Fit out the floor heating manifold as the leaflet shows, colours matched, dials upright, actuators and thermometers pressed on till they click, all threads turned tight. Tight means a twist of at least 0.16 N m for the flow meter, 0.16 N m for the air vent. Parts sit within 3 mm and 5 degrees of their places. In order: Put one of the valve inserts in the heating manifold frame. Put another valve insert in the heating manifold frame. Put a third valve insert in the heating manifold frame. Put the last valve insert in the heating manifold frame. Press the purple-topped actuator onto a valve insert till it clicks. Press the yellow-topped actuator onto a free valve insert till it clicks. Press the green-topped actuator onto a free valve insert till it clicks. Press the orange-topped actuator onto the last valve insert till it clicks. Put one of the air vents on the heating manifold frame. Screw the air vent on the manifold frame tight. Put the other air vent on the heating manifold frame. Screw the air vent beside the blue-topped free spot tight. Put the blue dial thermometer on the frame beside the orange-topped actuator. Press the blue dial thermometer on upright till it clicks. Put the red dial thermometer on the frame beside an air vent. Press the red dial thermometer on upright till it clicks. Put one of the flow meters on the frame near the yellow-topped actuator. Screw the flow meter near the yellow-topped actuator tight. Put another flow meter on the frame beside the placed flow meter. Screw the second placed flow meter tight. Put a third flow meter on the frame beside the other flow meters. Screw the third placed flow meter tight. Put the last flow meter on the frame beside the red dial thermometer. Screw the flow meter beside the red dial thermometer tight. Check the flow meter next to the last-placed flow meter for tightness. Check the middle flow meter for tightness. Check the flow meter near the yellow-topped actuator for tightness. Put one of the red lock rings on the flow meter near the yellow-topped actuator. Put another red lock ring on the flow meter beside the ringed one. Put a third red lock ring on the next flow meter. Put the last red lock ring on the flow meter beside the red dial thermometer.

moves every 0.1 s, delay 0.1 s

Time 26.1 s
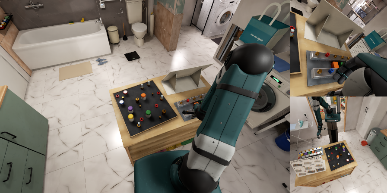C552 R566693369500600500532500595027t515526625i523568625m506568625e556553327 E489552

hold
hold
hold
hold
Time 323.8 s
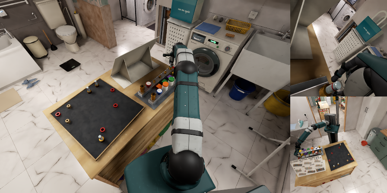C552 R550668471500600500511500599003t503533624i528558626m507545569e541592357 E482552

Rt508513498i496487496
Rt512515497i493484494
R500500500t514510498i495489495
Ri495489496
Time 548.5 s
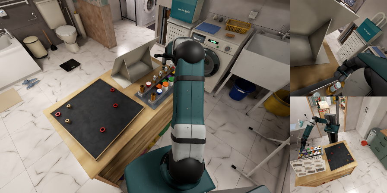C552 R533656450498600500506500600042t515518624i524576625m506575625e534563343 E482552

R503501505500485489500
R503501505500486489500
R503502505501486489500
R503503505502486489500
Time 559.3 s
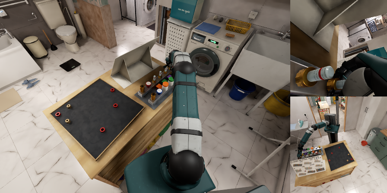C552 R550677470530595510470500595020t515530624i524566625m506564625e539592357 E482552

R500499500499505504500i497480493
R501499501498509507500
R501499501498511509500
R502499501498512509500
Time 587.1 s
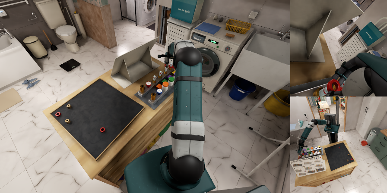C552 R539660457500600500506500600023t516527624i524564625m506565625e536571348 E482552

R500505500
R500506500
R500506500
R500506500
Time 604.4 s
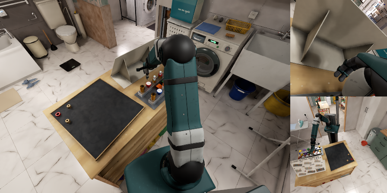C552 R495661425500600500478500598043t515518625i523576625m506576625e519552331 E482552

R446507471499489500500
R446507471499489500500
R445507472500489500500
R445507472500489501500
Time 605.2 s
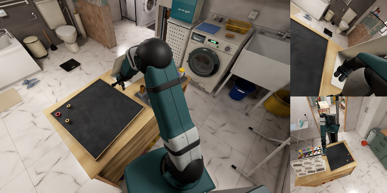C552 R450667401500600500447500585043t515518625i523576625m506576625e502552325 E482552

R445507474500489501500
R445507475500489500500
R445507475500489500500
R445507475500490501500
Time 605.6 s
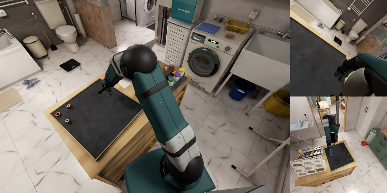C552 R428670390501600500434500575043t515518625i523576625m506576625e493556323 E482552

R444506475500490501500
R445507476500490500500
R445507477500491500500
R445507477500491501500
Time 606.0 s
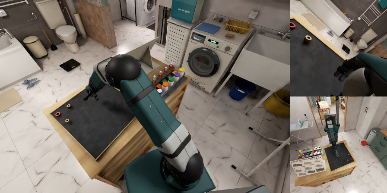C552 R409673382501600500426501567043t515518625i523576625m506576625e482563321 E482552

R444506477500491501500
R444507477500492501500
R444507478500492501500
R445507479500492500500
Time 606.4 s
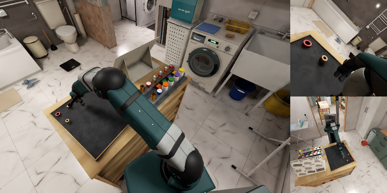C552 R383676372501600500417501556043t515518625i523576625m506576625e471573318 E482552

R444507479500492500500
R445508480500493501500
R445509481500494501500
R452510484500495501500
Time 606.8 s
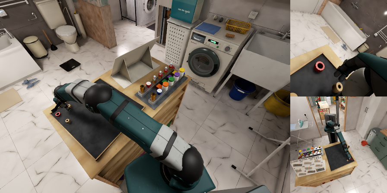C552 R364679365501600499413501549043t515518625i523576625m506576625e461590315 E482552

R463511487501496501500
R478509492501497501500
R490504496
hold
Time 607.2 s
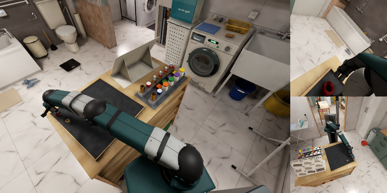C552 R353682361501600500410501545043t515518625i523576625m506576625e456604313 E482552

hold
R500501500
R500507501
R501513501
R501515500
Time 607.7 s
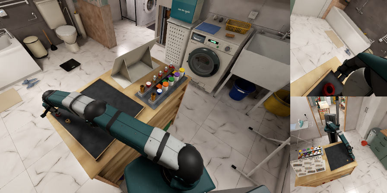C552 R353685361501600500411501545043t515518625i523576625m506576625e456606313 E482552

R500513500
R500508500
hold
hold
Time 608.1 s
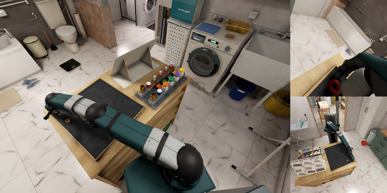C552 R353688361500600500411500545043t515518625i523576625m506576625e456609314 E482552

Rt500506499i500496500m500495500
R501501501
Ri500496501m500495500
Rt500504500i500496500m500495500
Ri500496500m500495500
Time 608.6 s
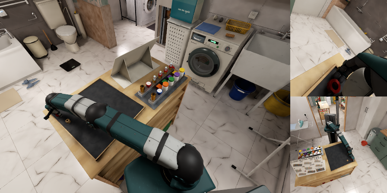C552 R353688361500600500411500545033t515523624i523572625m506571625e456609314 E482552

Rt500503500i500494500m500495500
R500500499t500504500m500495500
Ri500495500m500495500
Rt500499500i500497500m501500500
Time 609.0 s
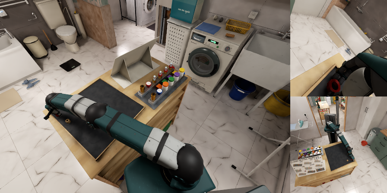C552 R353688361500600500411500545026t515525624i523567626m506566626e456609314 E482552

R500501500t501505499i500497499m500498499
Rt501512497i499495498m500495497
Rt502517496i499493498m499493497
R501498500
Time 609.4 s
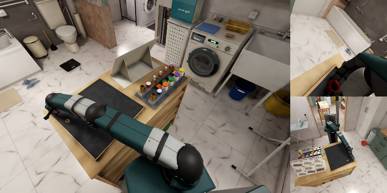C552 R353688361500600500411500545024t515526624i524566625m506564625e456609314 E482552

R503488501500501500500i499493498m500493498
R508476504t501515496i499492498
R522469510500503500500
R537471516500505500500
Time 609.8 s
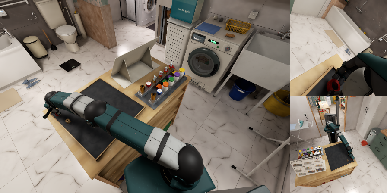C552 R357681363500600500411500546023t515527624i524566625m506564625e458598314 E482552

R546478519500506500500
R549485520500506500500
R551490521500507499500
R552492522500507499500
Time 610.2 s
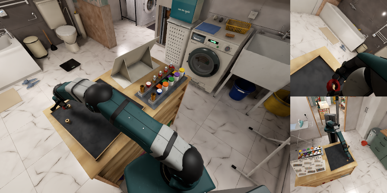C552 R376674371499600500416499554023t515527624i524566625m507564625e468577317 E482552

R552493523500508499500
R553494523500508499500
R553494523500508499500
R553494523500509499500
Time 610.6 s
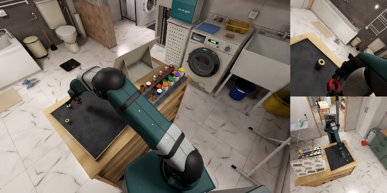C552 R395671379500600500422500562023t515527624i524566625m507564625e478566320 E482552

R552494522499509500500
R552495522500509499500
R552494523500509499500
R552494523500509499500
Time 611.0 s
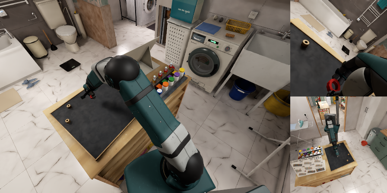C552 R416669388500600500430500571023t515527624i524566625m507564625e487559322 E482552

R553494523500510500500
R553494522500510500500
R554494523500510499500
R553494523500510499500
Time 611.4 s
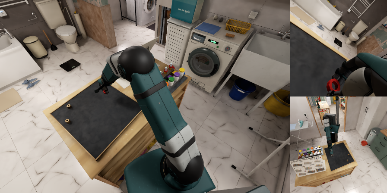C552 R439666398499600500442500582023t515527624i524566625m507564625e497554324 E482552

R553494523500510499500
R553494523500510500500
R554494522500511500500
R554494522500511500500
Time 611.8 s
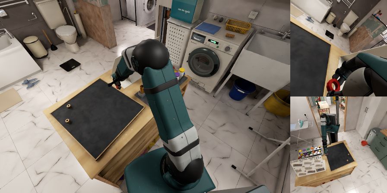C552 R457664406500600500453500588023t515527624i524566625m507564625e506551326 E482552

R554494523500510499500
R553495523500510499500
R554494523500511500500
R554494522500511500500
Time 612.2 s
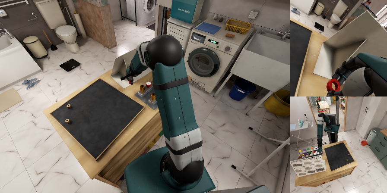C552 R478662415500600500467500594023t515527624i524566625m507564625e514550328 E482552

R554494522500510500500
R554495522500510499500
R554496522500510499500
R552497521500510500500
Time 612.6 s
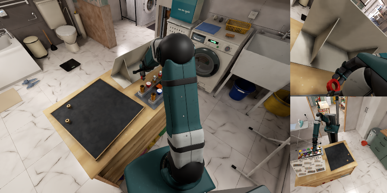C552 R500659425500600500482500598023t515527624i524566625m507564625e522551331 E482552

R543501516500508500500
R532503512500505500500
R518503507500503499500
hold
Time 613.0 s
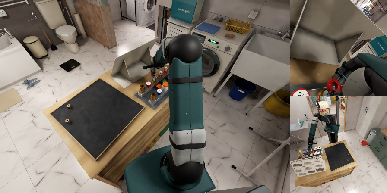C552 R515660431500600499492501600023t515527624i524566625m507564625e527553334 E482552

R502500500501500500500
hold
R501500500
R500500500
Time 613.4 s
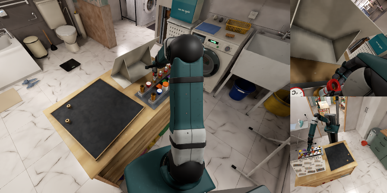C552 R516660431500600500492500600023t515527624i524566625m507564625e527553334 E482552

hold
R499500499
hold
hold
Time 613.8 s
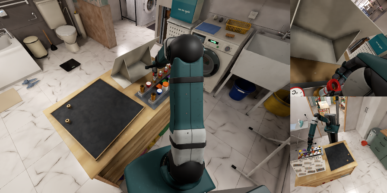C552 R515660431500600500492500600023t515527624i524566625m507564625e527553334 E482552

hold
R500501500
R501502500
R501504500
R501505500
R500506500
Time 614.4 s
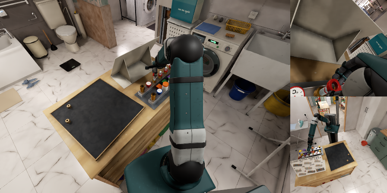C552 R516661431500600500492500600023t515527624i524566625m507564625e527554334 E482552

R500506500
R500506500
R500506500
R500506500
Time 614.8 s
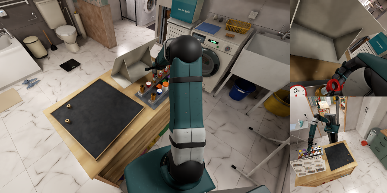C552 R516664431500600500492500600023t515527624i524566625m507564625e527555335 E482552

R500506500
R500506500
R500506500
R500505500
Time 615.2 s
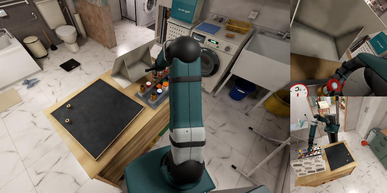C552 R516666431500600500492500600023t515527624i524566625m507564625e527556337 E482552

R500505500
R500506500
R500507500
R500506500
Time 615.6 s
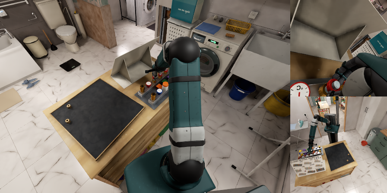C552 R516669431500600500492500600023t515527624i524566625m507564625e527557338 E482552

R500506500
R500506500
R500506500
R500506500
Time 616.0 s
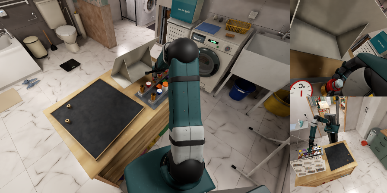C552 R516671431500600500492500600023t515527624i524566625m507564625e527558339 E482552

R500505500
R500503500
hold
hold
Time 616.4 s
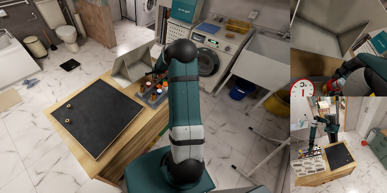C552 R515673431500600500492500600023t515527624i524566625m507564625e527559340 E482552

hold
Rt500514496i499493498
Rt500507498i500497499m500497499
Rt500499500i500501500m500501500
Rt500498500i500502500m500502500
Rt500496500i500504500m500504500
Rt500493500i500508500m500509500
Rt500493500i500506500m500509500
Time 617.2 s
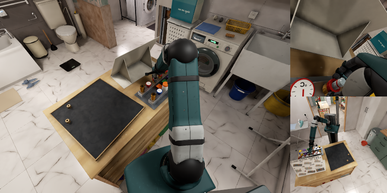C552 R516673431500600500492500600032t515523624i524571625m507569625e527559340 E482552

Rt500496500m500506500
Rt500499500
R500492500
R500479499m500499500
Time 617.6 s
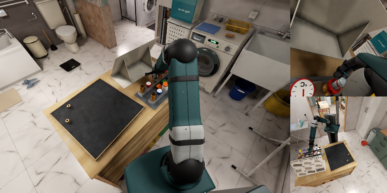C552 R515673431500600500492500600041t515519624i524574625m507575625e527559339 E482552

R501465493
R502457483
R503457471
R503463462
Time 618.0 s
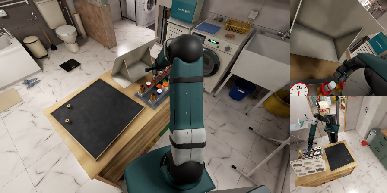C552 R516656425500600501492499600040t515519624i524574625m507574625e528548328 E482552

R504469456499500500500
R504474453
R504481457
R503489466
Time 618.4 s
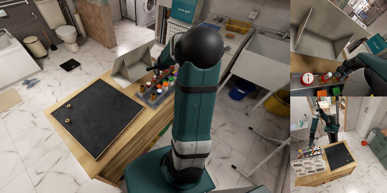C552 R518646409500600501492499600040t515519624i524574625m507574625e529537310 E482552

R502496479
R501500491
hold
hold
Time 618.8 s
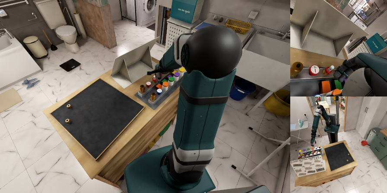C552 R519644401500600500492500600040t515519624i524574625m507574625e530535305 E482552

hold
hold
hold
hold
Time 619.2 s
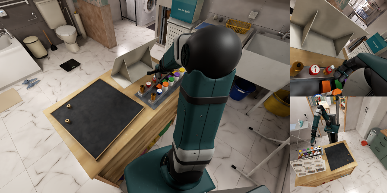C552 R519644401500600500492500600040t515519624i524574625m507574625e530535305 E482552

hold
hold
hold
hold
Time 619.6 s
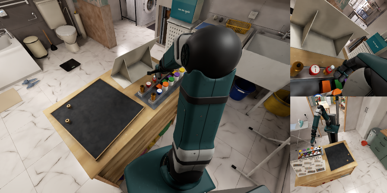C552 R519644401500600500492500600040t515519624i524574625m507574625e530535305 E482552

done
